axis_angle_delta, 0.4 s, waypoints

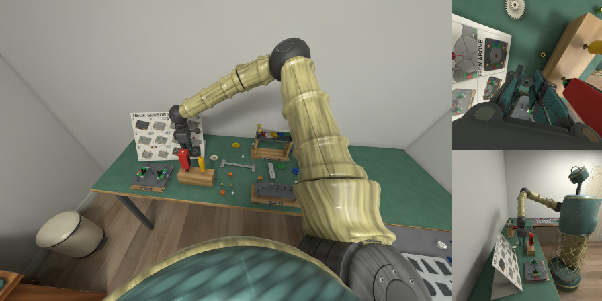R 769 -92 134, -1 0 -100, -91 42 1, 20. Base. Head -24 44. Camera 125 -34 725, 66 -30 -69, -41 -91 0

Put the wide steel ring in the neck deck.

position: 1.1 14.8 1.9; rotation: -0.07 -0.08 -0.99 4.6; gripper: 0.0
base: 0.0 0.0 0.0
